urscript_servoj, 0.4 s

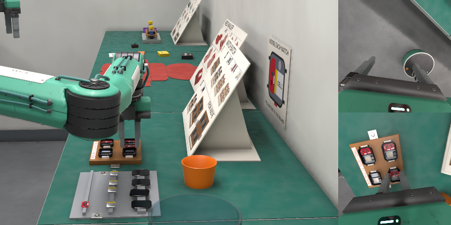R joints 81 50 -84 109 84 -91 -6, 550 -237 45, 0 0 -100, 91 -42 0, 27. L joints 7 100 10 107 105 -103 19, 429 544 241, 0 0 -100, 0 -100 0, 110. Torso joints 528. Base. Camera 20 -1450 537, 45 84 -30, 88 -47 0
servoj([1.4175, 0.8763, -1.4631, 1.9098, 1.4740, -1.5893, -0.1113]) # right
rq_move(192) # right
servoj([0.1230, 1.7409, 0.1789, 1.8713, 1.8285, -1.8036, 0.3359]) # left
rq_move(0) # left
set_torso([0.528])
set_base([0.000, 0.000, 0.0000])

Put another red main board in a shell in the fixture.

servoj([1.4089, 0.8761, -1.4663, 1.9104, 1.4656, -1.5820, -0.1108]) # right
rq_move(203) # right
set_base([0.000, 0.000, -0.0004])
